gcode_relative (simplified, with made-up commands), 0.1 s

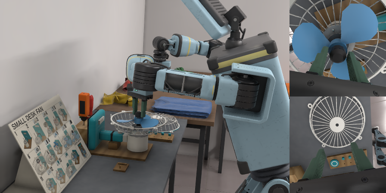R 441 -434 232, 0 -1 -100, -100 0 0, 52. L 462 -53 182, 0 0 -100, 85 -53 0, 39. Base. Camera 121 1691 734, 17 -95 -26, -98 -19 5

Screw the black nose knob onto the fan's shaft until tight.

T2 G91 G1 X0.1 Y-0.1 Z0.3 A0.0 B0.0 C-0.2 S24.7
